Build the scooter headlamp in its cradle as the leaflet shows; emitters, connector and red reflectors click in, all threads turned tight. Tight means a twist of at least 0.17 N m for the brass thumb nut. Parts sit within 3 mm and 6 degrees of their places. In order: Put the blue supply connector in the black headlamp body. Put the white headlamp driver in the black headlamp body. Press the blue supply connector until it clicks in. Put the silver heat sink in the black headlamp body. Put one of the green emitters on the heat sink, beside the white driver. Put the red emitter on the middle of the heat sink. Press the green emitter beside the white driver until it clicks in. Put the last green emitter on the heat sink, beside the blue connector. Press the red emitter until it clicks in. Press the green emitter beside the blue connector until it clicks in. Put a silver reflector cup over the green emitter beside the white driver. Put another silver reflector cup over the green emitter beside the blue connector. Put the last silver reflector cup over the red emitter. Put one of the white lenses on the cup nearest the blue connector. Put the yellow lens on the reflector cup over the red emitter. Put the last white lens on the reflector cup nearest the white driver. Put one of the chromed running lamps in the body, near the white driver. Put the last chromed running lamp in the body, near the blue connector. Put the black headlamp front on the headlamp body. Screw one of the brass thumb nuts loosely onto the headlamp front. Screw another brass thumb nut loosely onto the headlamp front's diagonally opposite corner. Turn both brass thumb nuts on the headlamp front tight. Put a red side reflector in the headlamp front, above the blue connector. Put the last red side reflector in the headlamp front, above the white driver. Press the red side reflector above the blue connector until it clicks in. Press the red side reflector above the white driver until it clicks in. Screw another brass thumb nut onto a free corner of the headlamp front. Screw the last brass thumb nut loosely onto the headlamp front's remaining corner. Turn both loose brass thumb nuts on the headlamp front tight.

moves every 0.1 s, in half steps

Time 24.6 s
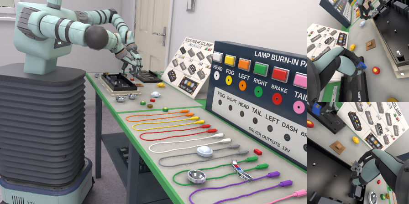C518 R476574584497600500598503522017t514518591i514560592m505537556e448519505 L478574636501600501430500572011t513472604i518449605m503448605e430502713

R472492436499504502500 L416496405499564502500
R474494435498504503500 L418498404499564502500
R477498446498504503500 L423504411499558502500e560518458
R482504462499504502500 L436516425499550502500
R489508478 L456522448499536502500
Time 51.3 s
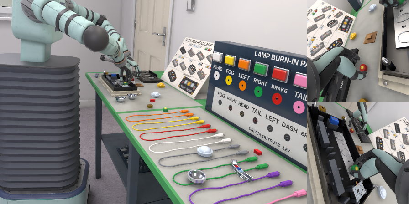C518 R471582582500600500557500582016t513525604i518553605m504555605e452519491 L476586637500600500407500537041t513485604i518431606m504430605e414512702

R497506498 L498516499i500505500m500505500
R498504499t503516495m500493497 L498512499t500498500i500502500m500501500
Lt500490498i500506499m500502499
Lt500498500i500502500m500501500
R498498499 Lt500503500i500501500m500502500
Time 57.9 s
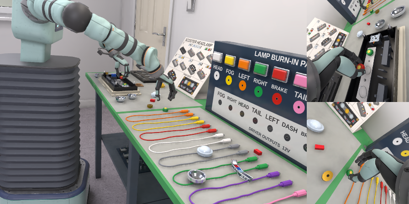C518 R520578514500600501591500540039t512514605i518565605m504565605e442502471 L465577596500600500404500529017t512477604i518449605m503446605e433523677

R506498494498502499500
L499498502
hold
hold
hold
L496498503
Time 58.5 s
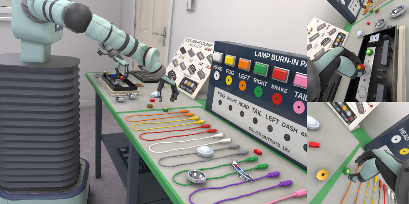C518 R521578513500600500592500540039t512514605i518565605m504565605e442502471 L465577596500600500404500529017t512477604i517448605m503446605e433523676

R497496505 L495498504
hold
hold
hold
R496520503 L498512499
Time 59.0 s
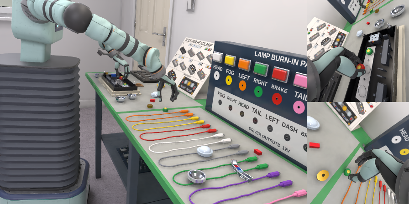C518 R521578514500600500592500540039t512514605i518565605m504565605e442502471 L465577596500600500404500529017t512477604i517448605m503446605e433523677

R496542503 L499526497
R497540501 L499524497
R497526501 L497514501
R496516503 L497506501
R496510503 L497504501
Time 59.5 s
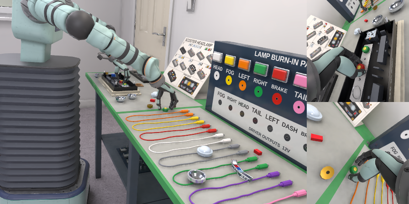C518 R521587514500600500592500540039t512514605i518565605m504565605e443508473 L465583595500600500404500529017t512477604i517448605m503446605e432527676

R497504501
Lt502487497i500507498
Lt502485495i500508497m501505498
Lt502483495i500509497m501506498
Rt500502500i500498500m500497500 Lt502487496i499507497m501505498
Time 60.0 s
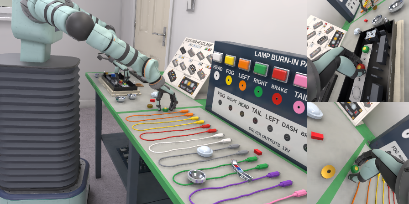C518 R521588514500600500592500540039t512514605i518565605m504565605e443509473 L465583595500600500404500529016t513476604i518449605m503447605e431527676

Rt500508500i500492500m500491500 Lt500496499i499502499m500502499
Rt500511500i500488500m500488500 Lt500501500i500499500m499500500
Rt500511500i500489500m500492500 Lt499502500i500499500m499498500
Rt500504500i500495500m500494500 Lt500502500i500498500m500497500
Rt500500499i499500500m500499500 Lt500502500i500497500m500497500
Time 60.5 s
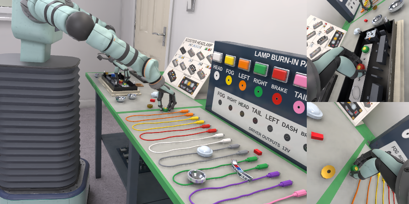C518 R521588514500600500592500540019t512523605i518554606m504555606e443509473 L465583595500600500404500529020t513479604i518447605m503446604e431527676

Rt501506498i499496499m500497499 Lt500505500i500493500m500493501
Rt501514496i499492498m500495498 Li500492500m500492501
Rt502518495i500490497m500494497 Lt500503500m500491501
Rt501516495 Lm500497500
R496494503t501517495i500489496m500492497 L497494501
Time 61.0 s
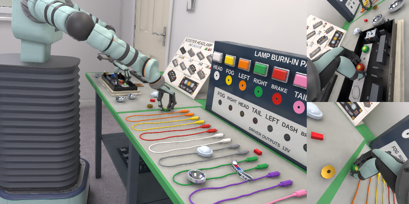C518 R521588514500600500592500540017t513524604i518554605m503554605e443509473 L465583595500600500404500529033t512483604i518439605m503437605e431527676

R496484503 L497480501m500502500
R497476501 L495466502
R497472501 L476474510
R497472501 L460490514e491496516
R496480503 L470502513
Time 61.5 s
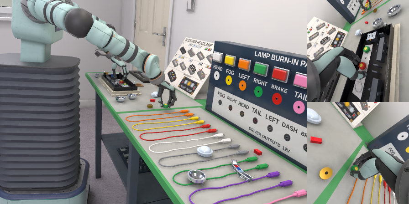C518 R521584514500600500592500540016t513524604i518553605m503553605e442506472 L462579596500600500404500529033t512484604i518438605m503439605e431525678

L488510505t500499500
L497512501
L497514501
R499498502 L497518501m501499501
L497520501i500499501m501498501
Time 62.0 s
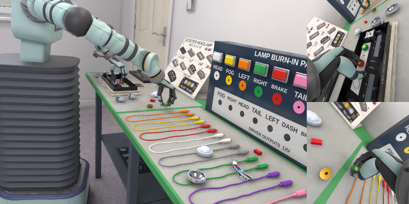C518 R521582514500600500592500540016t513524604i518553605m503553605e443505472 L459580597501600500404501529031t513483604i518439604m503440604e430526679

Lm501497502
hold
Li500498502
Lm501496503
Li501497502
Li501496501
R502496501 Li501495501m501497502
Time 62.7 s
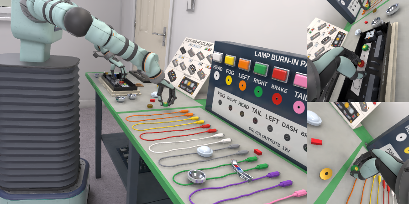C518 R521583514500600500592500540016t513524604i518553605m503553605e443506472 L460580597503600500404503529031t513483604i518441605m504438605e430526679

R503496499
hold
Li501494501m500497502
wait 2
R497480505 L495498502t500506500i501487501m500491502
R493464512 L495476502t500511500i501480500m500484502
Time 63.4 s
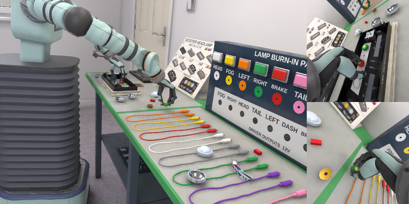C518 R521581514500600500592500540016t513524604i518553605m503553605e443505472 L459580597501600500404501529035t512484604i518435606m504436606e430526679

R481456526500496500500 L498468503501502503500t500514500i500483499m500480500
R465458547500492500500 L495470509502506501500t500510500i499494499m500492499
R449466570500488500500 L495478518500510500500i499501499m500500498
R437478588500484500500 L494482527499514502500i499504500
R435488596500484500500e513502514 L494486540499522502500i500502500
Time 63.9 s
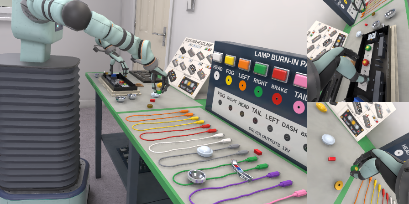C518 R511572529501600500588499547016t513524604i518553605m503553605e442500470 L459574601500600500407500536061t512497604i518424605m504423605e429520684

R434492598499484502500 L493488553500530500500m500501500
R434492598501484503500 L493490562500536500500
R432494597502484501500 L489492565500538500500e456442562
R432494597500484500500t500517494 L489494565500536500500
R433492595500482500500 L490494563502536501500
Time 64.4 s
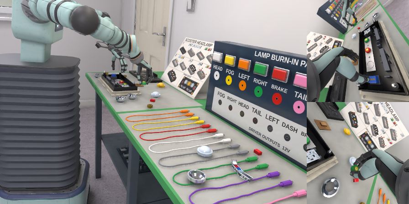C518 R494571556500600500580500560016t513524604i518553605m503553605e447505477 L457572617500600500423500564060t512497604i518424605m504424605e418507700

R433492595502482501500 L490494563501538503500
R433494595502484501500 L490494563499538502500
R433492595500484500500e534520567 L491492561500538500500
R435492596500484500500e534516574 L491492561500538500500
R433492595500484500500 L492494564500536500500
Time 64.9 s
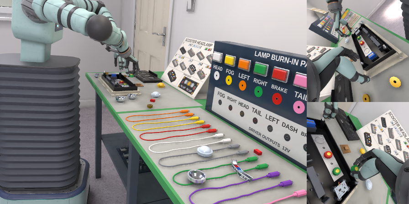C518 R477570583500600500570500572016t512524604i518553605m503553605e456511493 L455570635500600500450500587060t512497604i518424605m504424605e409490708

R434494594500484500500 L493494562502536501500
R434498594502484501500 L491492561502538501500
R436506590502484501500 L490492559500538500500
R450518568500486500500 L490492547498532499500
R467528543500492500500 L493494533500524500500
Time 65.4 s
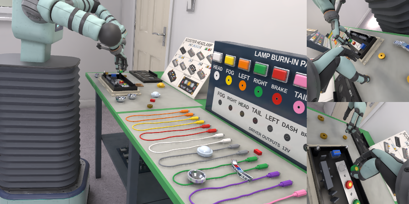C518 R461571608500600499558500581016t512524604i518553605m503553605e460518516 L454569651501600500481500598060t512497604i518424605m504424605e400489712

R481530522502496501500 L496496516
R492526507 L497496501500504500500
R497514498
hold
hold
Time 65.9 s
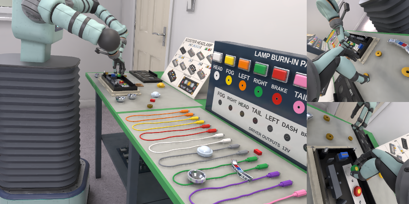C518 R458577611500600500557500582016t512524604i518553605m503553605e459522519 L453569654501600500486500599060t512497604i518424605m504424605e400489712

hold
hold
hold
R498498495 L498498495502500501500
hold
hold
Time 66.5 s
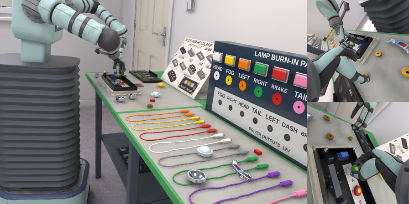C518 R458577611500600500557500582016t512524604i518553605m503553605e459522518 L453569653500600500486500599060t512497604i518424605m504424605e400489712

hold
R498512499
R500526500
R500524500
R498512499
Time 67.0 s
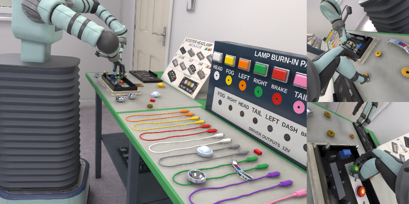C518 R458582611500600500557500582016t512524604i518553605m503553605e458525519 L453569653500600500486500599060t512497604i518424605m504424605e400489712

R498506499
R498504499
R499502497
Rt502517495
hold
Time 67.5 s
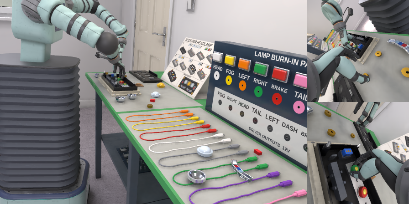C518 R458583611500600500557500582016t512524604i518552605m503553605e457526519 L453569653500600500486500599060t512497604i518424605m504424605e400489712

hold
R499498497
hold
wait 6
Rt501512497i499493498m501495498
Rt500504499i500498499m500498499
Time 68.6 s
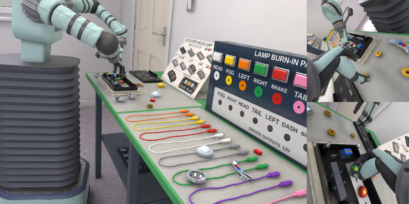C518 R459583611500600500557500582017t512523604i518553605m503553605e457526519 L453569653500600500486500599060t512497604i518424605m504424605e400489712

Rt500499500i500501500m500501500
Rt500499500i500502500m500502500
R498496499t500498500i500502500m500502500
Rt500498500i500502500m500503500
Rt500495500i500506500m500507500
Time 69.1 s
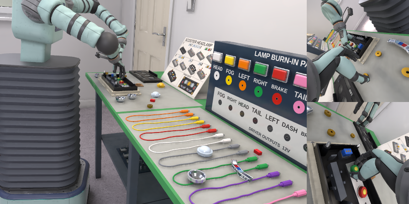C518 R459583611500600500557500582023t512520604i518556605m503556605e457526519 L453569653500600500486500599060t512497604i518424605m504424605e400489712

Rt500496500
hold
Ri499502500
R499494497
R499480497m500502501
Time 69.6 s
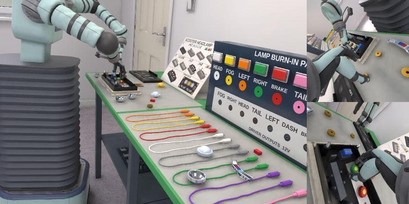C518 R459583611500600500557500582031t512517604i518561605m503561605e457526519 L453569653500600500486500599060t512497604i518424605m504424605e400489712

R496470495i500501500m500502501
R484478480
R476492466
R482504474m500500499
R493510492
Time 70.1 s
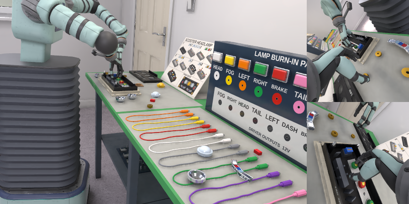C518 R455580606500600500557500582032t512517604i518561605m503562605e457525515 L453569653500600500486500599060t512497604i518424605m504424605e400489712

R498512499m500499500
R499514497
R499518497i500501501
R499522497497500501500m500501501
Ri500503501m500502501
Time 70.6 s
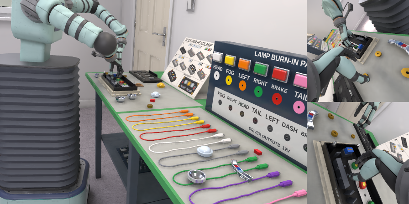C518 R455580607501600501557498582030t512517604i517559604m503560604e457526515 L453569653500600500486500599060t512497604i518424605m504424605e400489712

R498520495i500504502m501503502 L501498498
Rm501504502
hold
R498516495t501497500i501509502m501508502 L499496497
R498496495t501491500i501516501m501515501 L495496488
R500474496t500487500i501523500m501522500 L490498476
R506460494497502501500t500489500m500521499 L483496465
